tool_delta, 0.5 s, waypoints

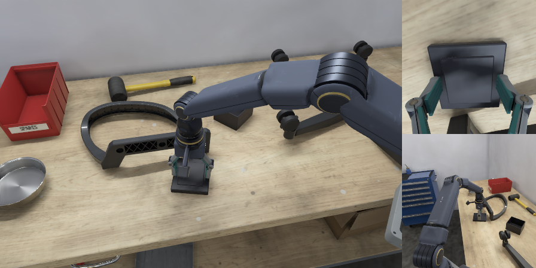R -25 623 473, 0 100 0, -100 0 10, 77. Camera 646, 0 71 70, 100 0 0

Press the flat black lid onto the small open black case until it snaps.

R500500500500500500477
